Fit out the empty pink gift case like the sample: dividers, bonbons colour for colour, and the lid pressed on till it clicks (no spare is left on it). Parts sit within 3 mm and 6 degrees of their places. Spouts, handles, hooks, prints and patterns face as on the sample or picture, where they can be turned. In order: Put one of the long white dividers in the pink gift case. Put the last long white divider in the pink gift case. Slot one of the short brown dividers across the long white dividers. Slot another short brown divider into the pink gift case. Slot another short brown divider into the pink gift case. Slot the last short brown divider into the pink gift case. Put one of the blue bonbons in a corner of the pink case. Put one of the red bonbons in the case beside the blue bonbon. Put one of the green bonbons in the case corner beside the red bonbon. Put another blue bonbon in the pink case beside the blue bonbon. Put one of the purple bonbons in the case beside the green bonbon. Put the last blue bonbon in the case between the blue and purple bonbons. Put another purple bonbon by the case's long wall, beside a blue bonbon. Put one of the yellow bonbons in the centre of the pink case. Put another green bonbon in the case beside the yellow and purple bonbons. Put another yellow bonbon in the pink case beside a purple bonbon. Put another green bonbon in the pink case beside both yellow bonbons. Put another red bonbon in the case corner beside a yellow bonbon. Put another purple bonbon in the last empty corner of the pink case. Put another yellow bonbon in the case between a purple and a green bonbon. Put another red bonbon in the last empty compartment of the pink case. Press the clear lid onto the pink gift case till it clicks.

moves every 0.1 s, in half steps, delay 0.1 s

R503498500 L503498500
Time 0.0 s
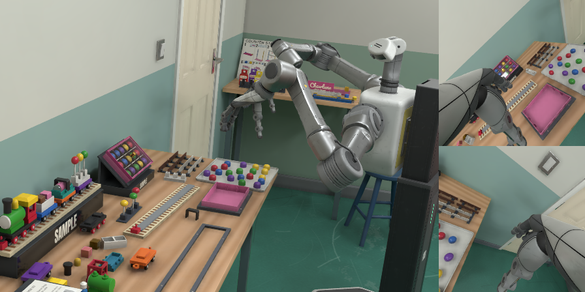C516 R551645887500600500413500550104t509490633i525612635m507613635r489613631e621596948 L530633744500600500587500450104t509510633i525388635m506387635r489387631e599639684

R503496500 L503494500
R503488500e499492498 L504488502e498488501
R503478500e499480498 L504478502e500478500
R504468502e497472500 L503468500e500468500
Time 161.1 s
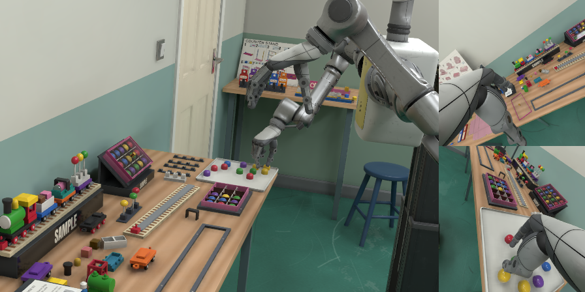C516 R558688838500600500420500440018t515527634i516575636m507547580r489543571e632572870 L541575589500600500599500488104t509510633i525388635m506387635r489387631e627581559

R516502534
R506500513
hold
hold
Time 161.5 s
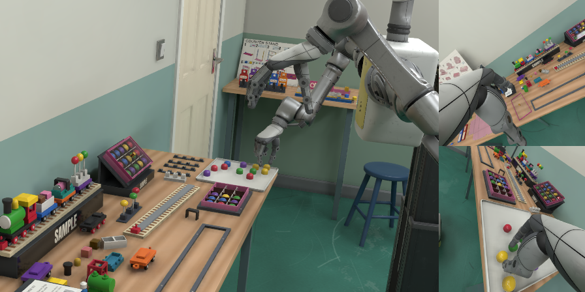C516 R560688843500600500420500440018t515527634i516575636m507547580r489543571e632571870 L540575589501600500599499488104t509510633i525388635m506387635r489387631e627581559

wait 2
R503498497
hold
R502500499
R502500499
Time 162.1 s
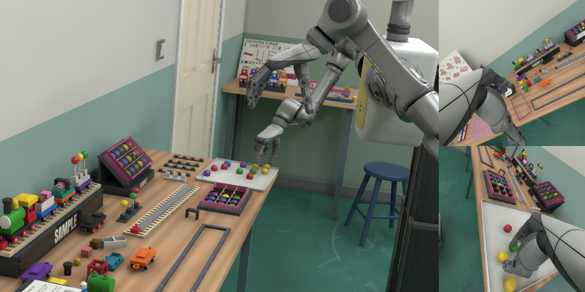C516 R560688842500600500420500440018t515527634i516575636m507547580r489543571e632571870 L540575589501600500599500488104t509510633i525388635m506387635r489387631e627581559

hold
hold
R502510499
R500524500501498502500
R500528500
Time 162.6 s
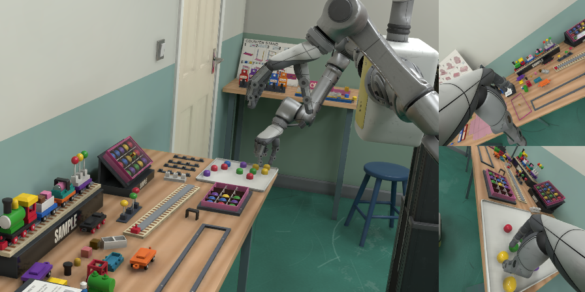C516 R560690842500600500420500440018t515527634i516575636m507547580r489543571e632573869 L541575589501600500599500488104t509510633i525388635m506387635r489387631e627581559

R502524499
R503512500
hold
R502498499
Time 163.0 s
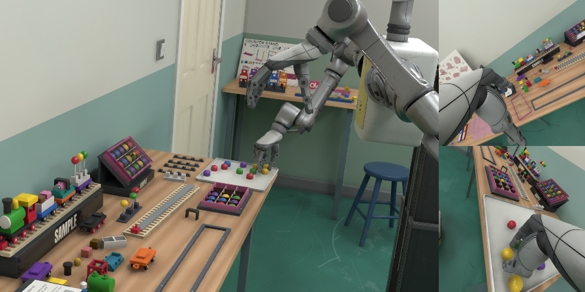C516 R559694842500600500420500440018t515527634i516575636m507547580r489543571e632577869 L540575589501600500599499488104t509510633i525388635m506387635r489387631e627581559

Ri500497500
Rt500504501i500494500
Ri500494500
Rt501504500i501494500
Rt501506500i501494500
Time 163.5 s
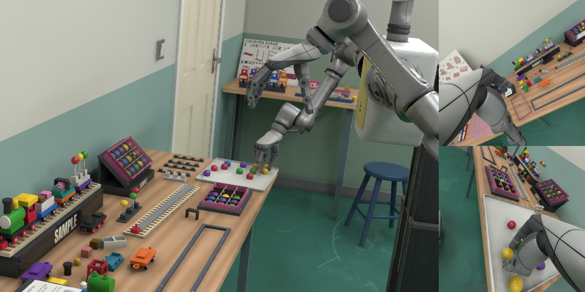C516 R559694842500600500420500440012t515530635i516570636m507547580r489543571e632577869 L540575589501600500599499488104t509510633i525388635m506387635r489387631e627581559

Ri501493500
Rt500503499i500496499
Rt501507498i501492497m500500497r500500498
R503498500t501508497r500500497
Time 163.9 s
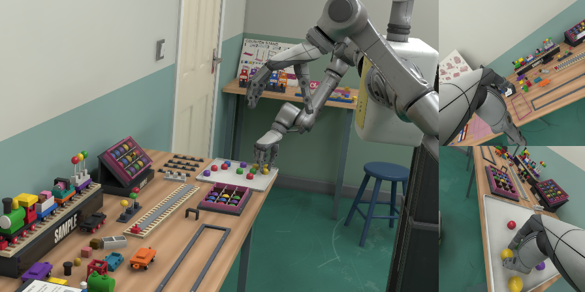C516 R559694842500600500420500440009t515531635i517566636m507547579r489543571e632577869 L540575589501600500599500488104t509510633i525388635m506387635r489387631e627581559

R503482500t501511498i501491498m500500496r500500497
R500464497t501510498m500500497r500500497
R492448488t501509498m500500497r500500497
R482440473500502500500t501509498i501491497m500500497r500500497
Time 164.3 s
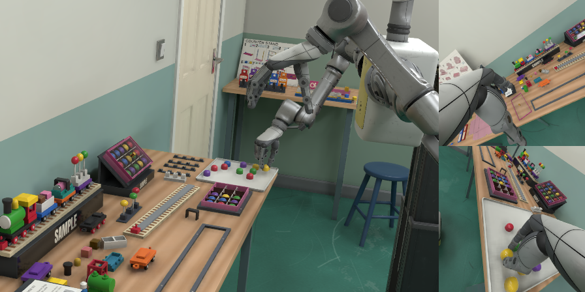C516 R559688841499600501420500440008t516532635i517566636m507547575r489544566e632571870 L541575589500600500599500488104t509510633i525388635m506387635r489387631e627581559

R466460448
R449484425500502500500t501509498m500500497r500501497
R442496413500504500500
R441498411t501509498m500500497r500501498
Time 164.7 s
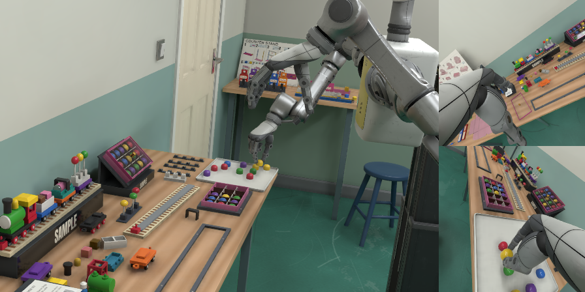C516 R549682827500600501419500442008t515532635i517566636m507548572r489544563e626573869 L540575589501600500599499488104t509510633i525388635m506387635r489387631e627581559

R441498411498504501500
R442498413e441548490
R442496413498502501500e435548485
R440496414500504500500e436552481
